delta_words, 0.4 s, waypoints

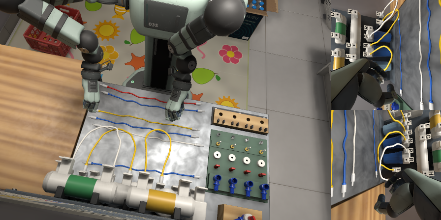R -208 829 362, -42 87 -25, 37 -8 -92, 10, tips 14 23 90, 14 55 92, 5 36 62, -9 34 56. L 123 801 320, 34 86 -38, 64 8 76, 10, tips 14 -23 91, 15 -55 91, 5 -36 62, -8 -34 56. Base. Camera 956, 9 91 40, 100 -10 0

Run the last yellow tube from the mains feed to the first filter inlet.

R right 4 down 64 away 44 tipaway 3 cw 27 tipleft 5 open 1t500499501i499500500m500500500r500500499 L right 96 down 87 away 12 tipaway 1 ccw 27 tipright 5 open 1t500500500i500500501m500500499r500499500 B500500500
